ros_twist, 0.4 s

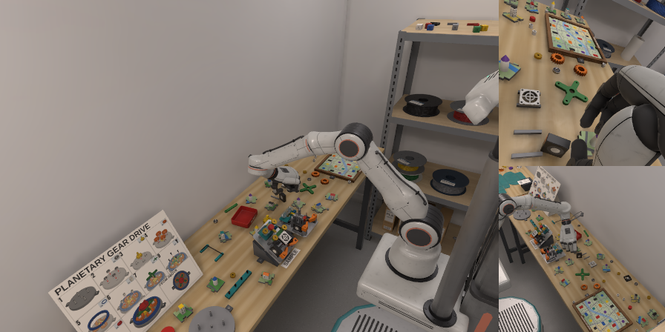R 653 -116 73, 11 -17 -98, -49 -87 9, 9, tips 25 45 154, 25 88 156, 9 62 105, -14 57 94, -30 55 85. Base. Camera 3 917 1004, 54 -65 -54, -80 -60 -8

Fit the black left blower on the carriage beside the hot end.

twist: {linear: {x: 0.037, y: -0.018, z: -0.075}, angular: {x: 0.01, y: -0.02, z: 0.02}}
gripper: {position: 0.009}
thumb: {thumb_x: 0.000, thumb_y: 0.000, thumb_z: 0.000}
index: {index_x: 0.000, index_y: 0.000, index_z: 0.000}
middle: {middle_x: 0.000, middle_y: 0.000, middle_z: 0.000}
ring: {ring_x: 0.000, ring_y: 0.000, ring_z: 0.000}
little: {little_x: 0.000, little_y: 0.000, little_z: 0.000}
cmd_vel: {linear: {x: 0.000, y: 0.000}, angular: {z: 0.000}}
